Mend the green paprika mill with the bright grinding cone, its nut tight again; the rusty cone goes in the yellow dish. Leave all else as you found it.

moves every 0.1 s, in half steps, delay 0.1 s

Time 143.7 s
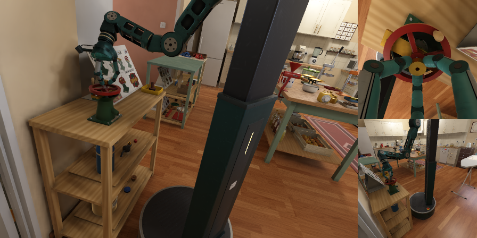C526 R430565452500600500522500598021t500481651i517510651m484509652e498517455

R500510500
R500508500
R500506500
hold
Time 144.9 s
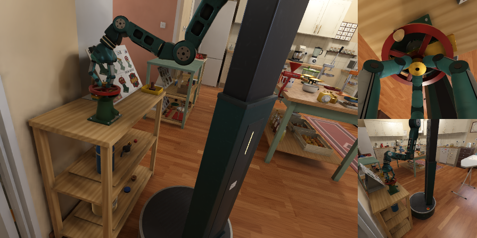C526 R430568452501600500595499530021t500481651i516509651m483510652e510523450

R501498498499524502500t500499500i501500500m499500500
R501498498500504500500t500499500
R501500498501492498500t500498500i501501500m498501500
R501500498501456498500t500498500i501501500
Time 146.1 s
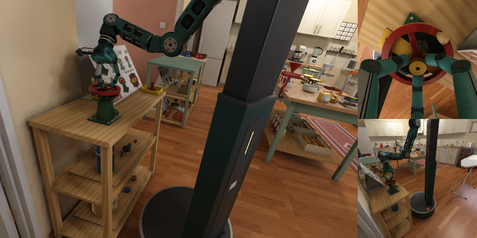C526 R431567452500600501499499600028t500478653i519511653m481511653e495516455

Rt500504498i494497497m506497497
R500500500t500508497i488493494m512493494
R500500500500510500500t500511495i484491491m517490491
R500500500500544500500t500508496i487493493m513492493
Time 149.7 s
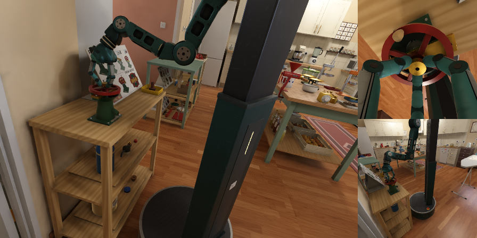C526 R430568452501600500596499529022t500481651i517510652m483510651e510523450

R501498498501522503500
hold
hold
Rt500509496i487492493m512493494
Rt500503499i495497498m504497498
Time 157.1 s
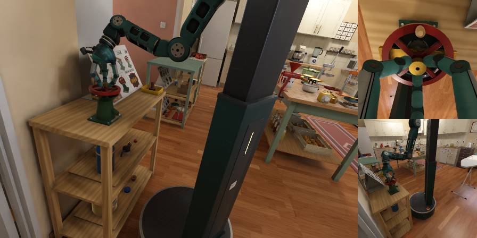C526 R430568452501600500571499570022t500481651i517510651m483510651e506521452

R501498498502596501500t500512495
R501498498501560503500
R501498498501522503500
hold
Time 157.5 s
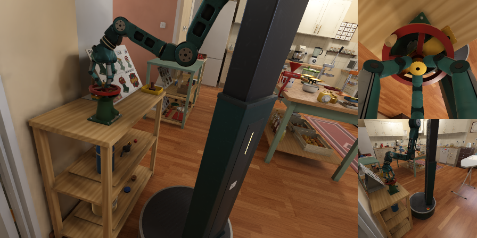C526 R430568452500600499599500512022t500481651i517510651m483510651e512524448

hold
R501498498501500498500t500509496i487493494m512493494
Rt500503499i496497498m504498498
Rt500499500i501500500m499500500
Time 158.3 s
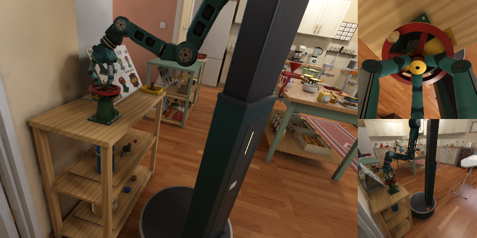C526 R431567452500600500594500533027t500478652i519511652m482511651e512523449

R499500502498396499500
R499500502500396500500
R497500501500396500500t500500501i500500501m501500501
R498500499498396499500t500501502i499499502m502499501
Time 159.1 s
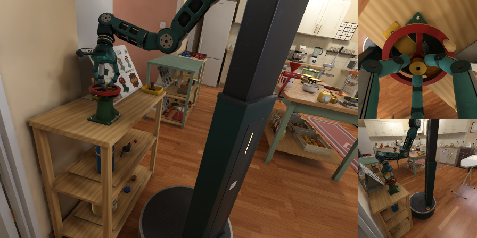C526 R430567452500600500490500600027t500478652i519511652m481511653e493515455

R502500501500510500500t500509496i488493494m513493494
R500500500502544501500t500512494i484491491m516491491
R500500500502582501500t500508497i488493494m512493494
R500498500500600500500t500508497m512493494
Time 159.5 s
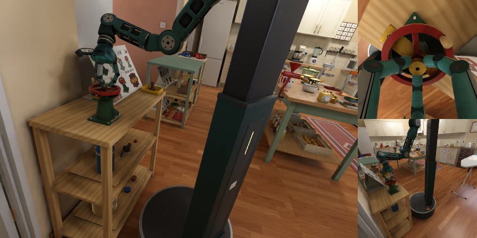C526 R430568452500600501512499599022t500481651i517510651m483510652e495516455

R503498499500604500500t500509496i487492493m514492493
R501500498500604500500t500511495i485491492m516491492
R501500498502602501500t500513494i483490490m517490490
R503498499502602501500t500512494
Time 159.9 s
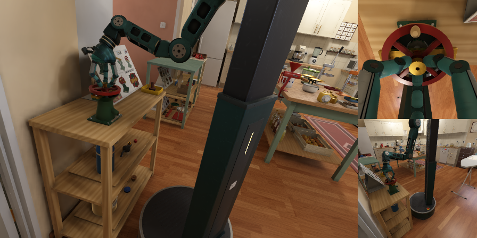C526 R430568452501600500578499563022t500481651i517510651m483510652e506521452

R501498498501596503500t500509496i487493493m513493493
R501498498501562503500t500503499i496497498m504498498
Rt500499500i501500500m499500500
Rt500499500m499501500
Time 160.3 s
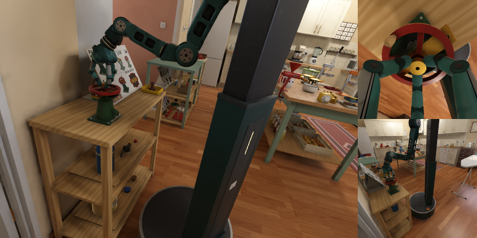C526 R430567452500600499599500512024t500480652i518510652m483510652e512524448

R500500500501492498500t500498500i501501500m498501500
R500500500501456498500t500498500i501501500m498501500
R503500499500418500500t500497500i503502500m497502500
R502500501500400500500
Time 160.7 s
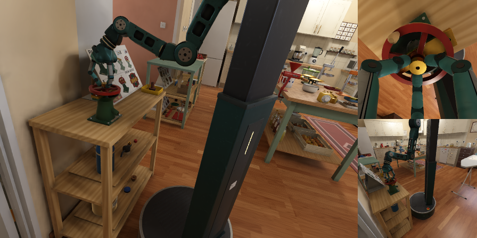C526 R431567452501600500591499542030t500477652i520512652m480512652e511523450

R499500502500396500500m498501500
R497500501498396499500t500498500m498501500
R497500501498396499500t500501501i499499501m501499501
R499500502500396500500t500503501i497498501m503498501
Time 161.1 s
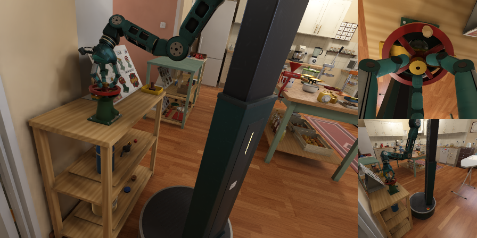C526 R431568452500600500535500593034t500475652i522513652m478513652e501519454

R500500500500404500500i496498500
R500498500498440499500t500505500i495497500m505497500
Rt500504499i495497498m505497498
R500500500500500500500t500508496i489493494m511493494
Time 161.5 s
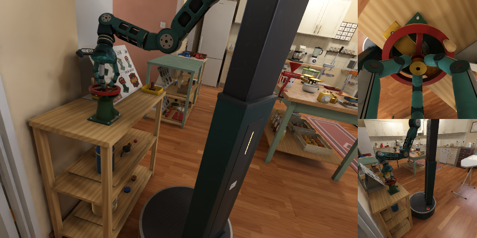C526 R430567452500600500490500600025t500480653i518511653m481511653e493515455

R500500500500510500500t500513494i483490490m518490490
R500500500500544500500t500512494
R500498500500582500500t500512494i483490490m517490490
R502498501500600500500t500513494
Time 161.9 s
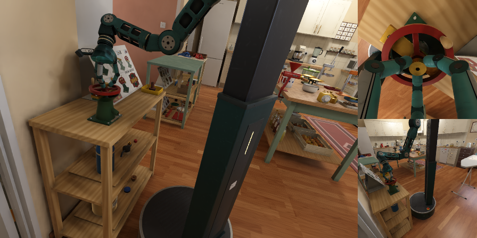C526 R430568452500600500512500599022t500481652i517510652m483510652e495516455

R502498501500604500500m518490490
R502498501502602501500
R503498499502602501500
R503498499502604501500
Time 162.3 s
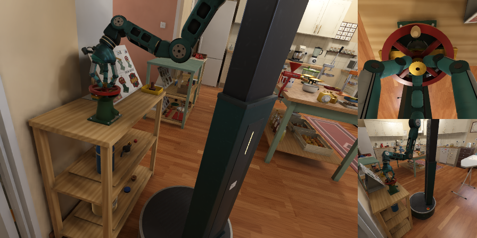C526 R430568452501600500578499563022t500481652i517510652m483510652e506521452

R503498499502596501500t500510495i487492493m513492493
R501498498502560501500t500503499i495497498m504497498
R501498498502522501500t500499500i501500500m499500500
Rt500499500m499501500
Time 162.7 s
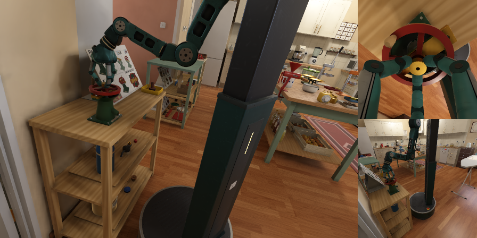C526 R430568452500600500599500512024t500481652i518510652m482510652e512524448

R503498499500492500500t500498500i501501500m499501500
R502500501500456500500t500498500i501501500m498501500
R502500501501418498500t500495500i504502500m496502500
R500500500500400500500t500495500m496502500
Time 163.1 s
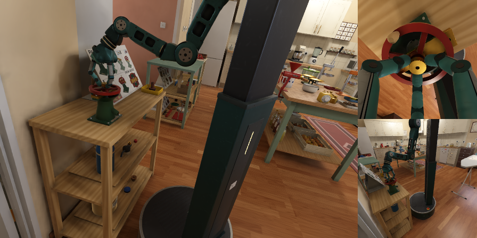C526 R431567452500600500594500533028t500478652i520511652m481511652e512523449

R497500501500396500500m497502500
R499500502500396500500
R499500502498396499500t500502500i498499500m502499500
R499500502498396499500t500504500i496498500m504498500
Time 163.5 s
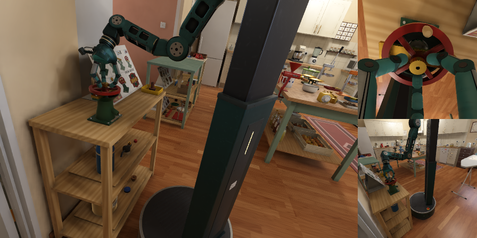C526 R431568452500600501545499589036t500473652i523513652m477513652e504520453

R499498502498404499500
R498498499500442500500t500504500i496498500m504498500
R498500499500480500500t500504500i496498500m504498500
R500500500t500501500i498499499m502499499
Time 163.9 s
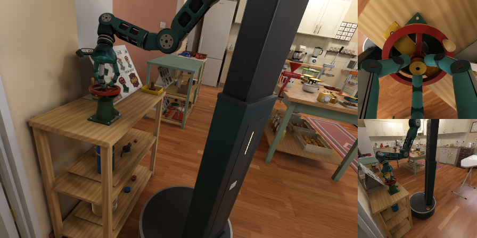C526 R430567452500600500491500600027t500478652i519511653m481511652e494515455

R502500501500510500500t500504498i492496496m508495496
R500500500501546498500t500508496i487493493m513492493
R500500500501582498500t500504498i492496496m507496496
R502498501500600500500t500505498i491495496m509495496
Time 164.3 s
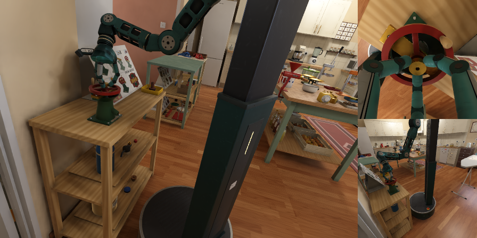C526 R430568452501600501513499599023t500480651i517510652m482510652e495516455

R503498499499602502500t500506497i490494495m511494495
R503498499501602503500t500508497i488493494m513493494
R501498498502604501500t500510496i486492493m514492493
R501498498500604500500t500511495i484491491m515491492
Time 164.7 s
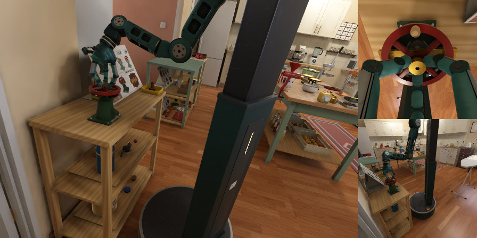C526 R430568452501600500584499555023t500480651i517510652m483510651e509522451

R501498498501596503500t500512494i483490490m516491491
R501498498501560503500
hold
Rt500511495
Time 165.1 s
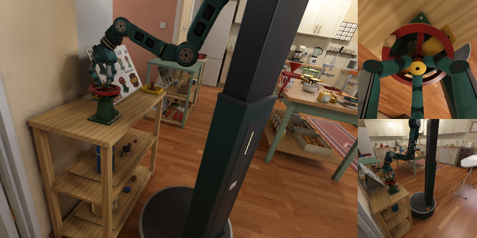C526 R430568452500600499599500512022t500481651i517510651m483510651e512524448

hold
Rt500508496i487492493m512493493
Rt500503499i496497498m504498498
R501498498501502498500t500499500i501500500m499500500
Rt500499500m499501500
R500500500500492500500t500498500i501501500m499501500
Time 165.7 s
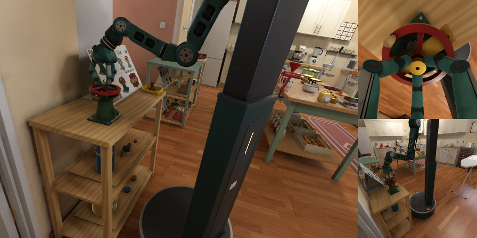C526 R430568452500600500599500512025t500480651i518510652m482510652e512524448

R502500501500456500500t500498500i501501500m498501500
R502500501500418500500t500497500i502501500m497502500
R500500500500400500500i502501500
R499500502500398500500t500498500i502501500m497501500
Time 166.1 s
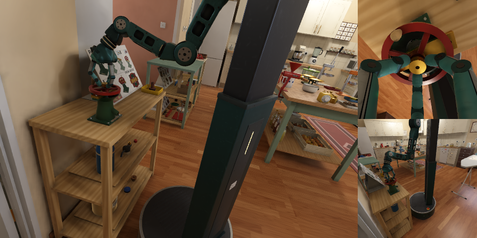C526 R431568452501600500591499542029t500477652i520512652m480511652e510523450

R499500502500396500500t500498500i502501500
R499500502498396499500t500501501i498499500m501499501
R498500499498398499500t500503501i497498501m503498501
R498498499500404500500
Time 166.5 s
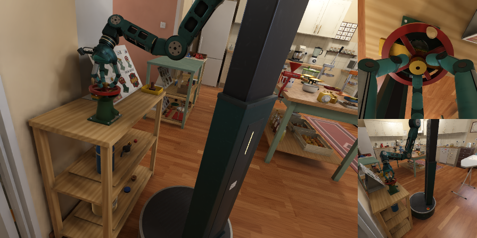C526 R431568452500600501536499593034t500475652i522513652m478513652e501519454

R500498500500440500500t500505500i496498500m504497500
Rt500503499i496498498m504498498
Rt500507497i490494495m510494495
R500500500500510500500t500511495i484491492m515491492
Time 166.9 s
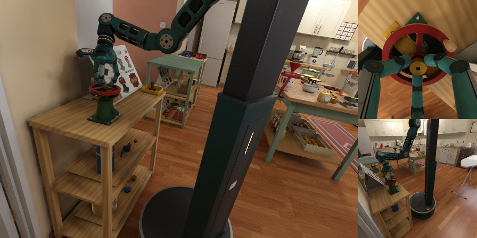C526 R431567452500600500491500600026t500480652i519511653m481511653e494515455

R499500502500544500500t500511495i484491491m515491492
R499498502500582500500
R500498500500600500500m515491492
R502498501500602500500t500511494i484491491m516490491
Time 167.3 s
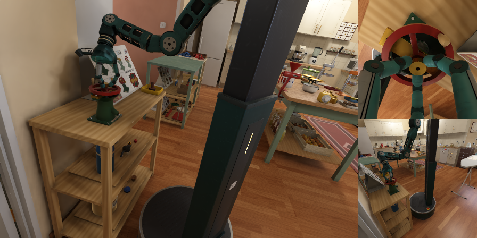C526 R430568452500600500522499597022t500481651i517510652m483510652e498518455

R502498501500602500500t500512494i483490490m517490490
R503498499502604501500
R503498499502602501500
R503498499501594503500t500509496i487492493m513492493
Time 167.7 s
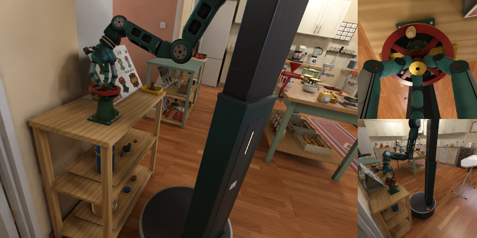C526 R430568452501600500584499554022t500481651i517510652m483510651e509522451

R501498498501560503500t500503499i495497498m504497498
R501498498502524501500t500499500i501500500m499500500
Rt500499500m499501500
R503500499501492498500t500498500i501501500m499501500
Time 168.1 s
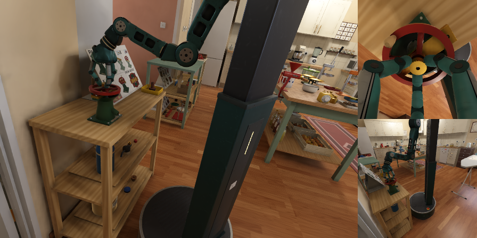C526 R430568452500600500599500511024t500480652i518511652m482510652e512524448

R503500499501454498500t500498500m498501500
R502500501500418500500t500496500i503502500m497502500
R499500502500400500500
R499500502498396499500m498501500
